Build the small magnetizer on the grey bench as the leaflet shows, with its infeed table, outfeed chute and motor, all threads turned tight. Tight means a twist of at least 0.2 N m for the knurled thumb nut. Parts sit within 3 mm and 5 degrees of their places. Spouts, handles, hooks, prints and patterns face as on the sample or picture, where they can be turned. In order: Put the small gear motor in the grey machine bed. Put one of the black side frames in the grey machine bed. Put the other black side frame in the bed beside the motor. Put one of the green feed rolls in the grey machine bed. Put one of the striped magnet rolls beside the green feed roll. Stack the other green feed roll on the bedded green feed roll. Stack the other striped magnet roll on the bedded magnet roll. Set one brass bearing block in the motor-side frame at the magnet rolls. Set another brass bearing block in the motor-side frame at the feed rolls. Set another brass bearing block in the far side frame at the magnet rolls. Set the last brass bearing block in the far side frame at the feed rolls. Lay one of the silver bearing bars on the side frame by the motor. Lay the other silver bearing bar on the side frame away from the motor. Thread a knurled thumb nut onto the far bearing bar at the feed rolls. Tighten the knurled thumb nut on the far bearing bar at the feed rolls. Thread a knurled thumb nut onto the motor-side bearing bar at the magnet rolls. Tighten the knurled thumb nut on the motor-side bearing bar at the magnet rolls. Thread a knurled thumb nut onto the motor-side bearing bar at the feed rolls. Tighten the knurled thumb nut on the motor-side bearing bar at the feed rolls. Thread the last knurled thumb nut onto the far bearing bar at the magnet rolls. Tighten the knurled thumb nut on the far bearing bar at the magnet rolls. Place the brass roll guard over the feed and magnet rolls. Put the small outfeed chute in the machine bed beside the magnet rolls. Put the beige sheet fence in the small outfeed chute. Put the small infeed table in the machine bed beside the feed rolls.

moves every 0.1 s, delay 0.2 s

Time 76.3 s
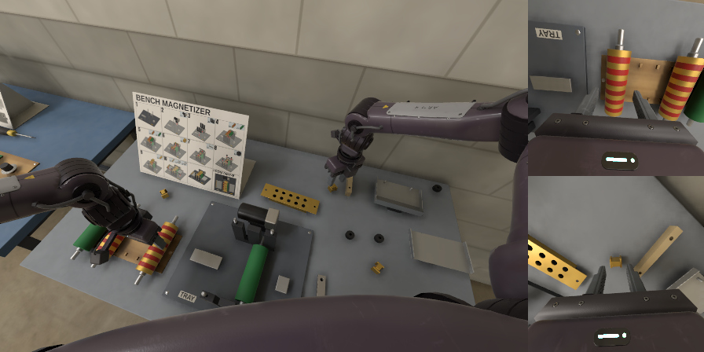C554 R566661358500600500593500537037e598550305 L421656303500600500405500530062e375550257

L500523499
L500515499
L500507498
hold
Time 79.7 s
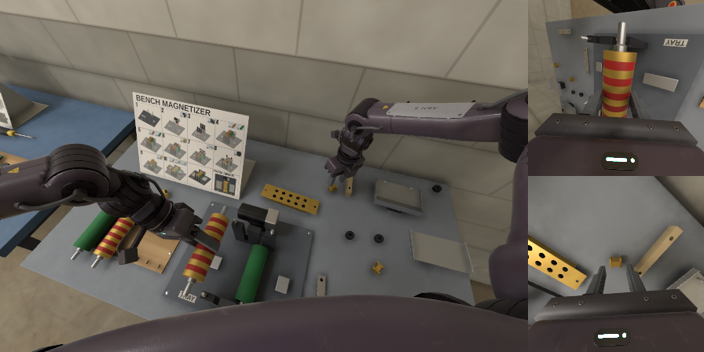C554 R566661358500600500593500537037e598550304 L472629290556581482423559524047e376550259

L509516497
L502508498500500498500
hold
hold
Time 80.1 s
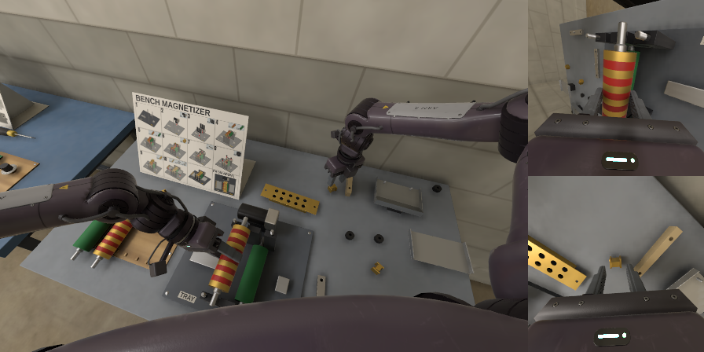C554 R566661358500600500593500537037e598550304 L483638287564574479429567522047e379557264

hold
L500499499
L499502499500500498500
L499503498
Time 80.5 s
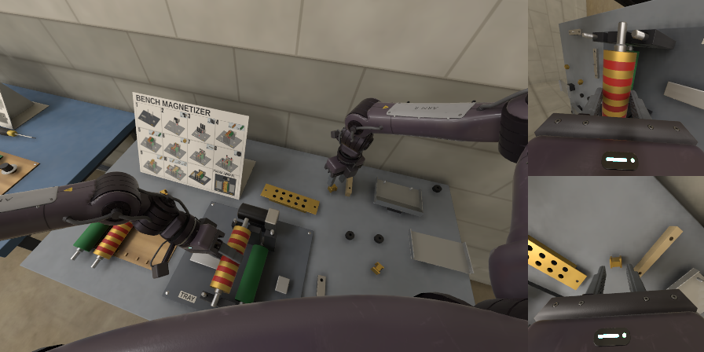C554 R566661358500600500593500537037e598550304 L483639287564574480430567522047e379557264

L499502498
hold
L500497499
hold
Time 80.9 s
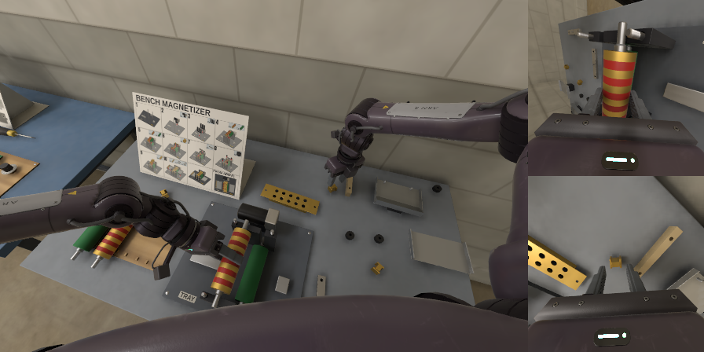C554 R566661358500600500593500537037e598550304 L483642286565573480430568522047e379559264

hold
L499504499500500498500
L499514499
L499523498
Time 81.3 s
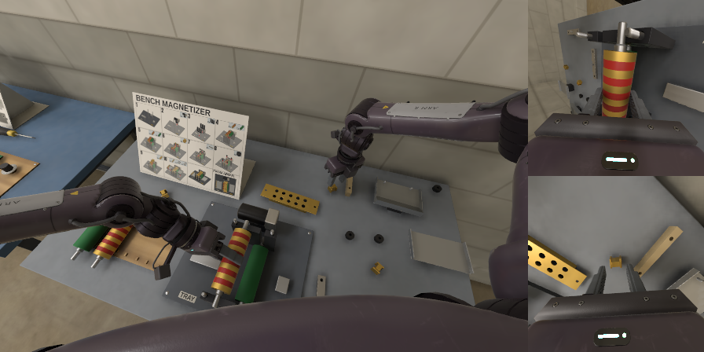C554 R566661358500600500593500537037e598550304 L483642286565573479430568522047e379559265

L500526500e509510512
L500527499
L499525499
L499519499
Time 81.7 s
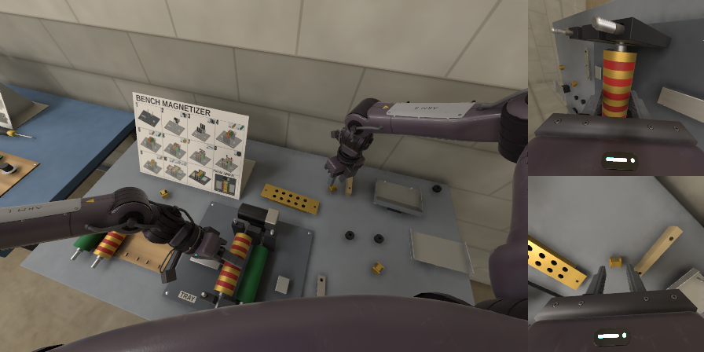C554 R566661358500600500593500537037e598550304 L483653287566572479431569522047e382563268

L500511499
L500502499
hold
L499497499500500500500
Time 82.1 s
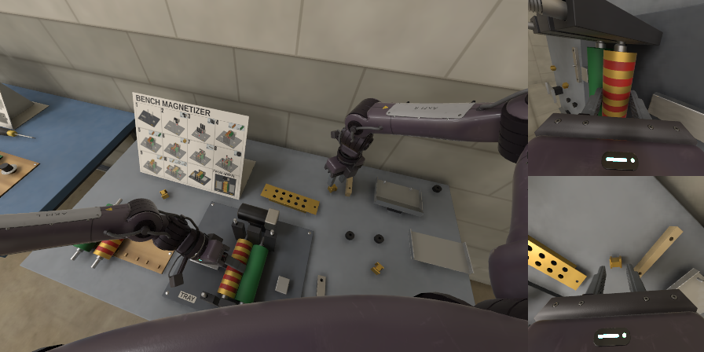C554 R566661358500600500593500537037e598550304 L483664287566572479431569523047e384568270

hold
L500499498500500500510
L500499498500500500508
hold
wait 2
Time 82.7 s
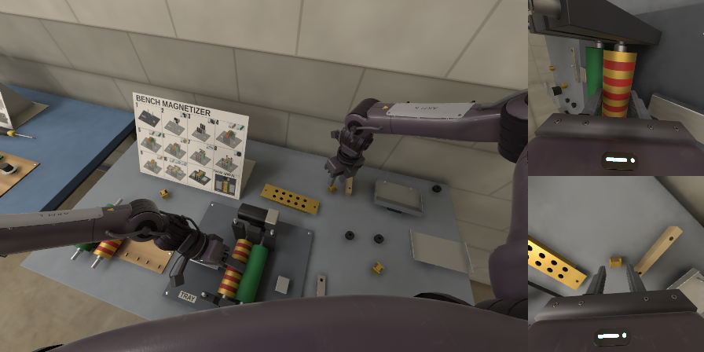C554 R566661358500600500593500537037e598550304 L483664287565573480431569523047e385568270

L499501499
L498500500
L494494501
L489486502500500500507
